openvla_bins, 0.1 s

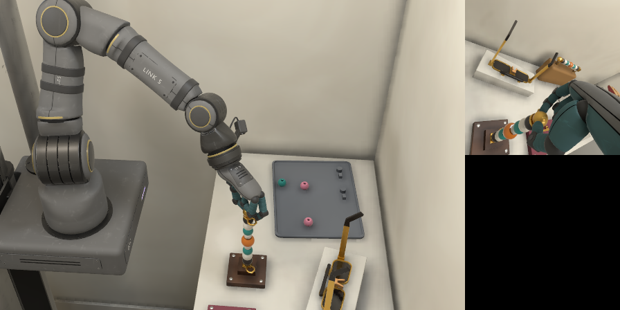R 30 114 1146, 0 77 64, 64 49 -59, 7, tips 14 25 90, 16 53 92, 5 38 53. Base. Camera 1824, 0 -76 -65

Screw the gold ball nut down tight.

128 128 128 128 140 138 0 128 128 128 128 128 128 128 128 128 128 128 128
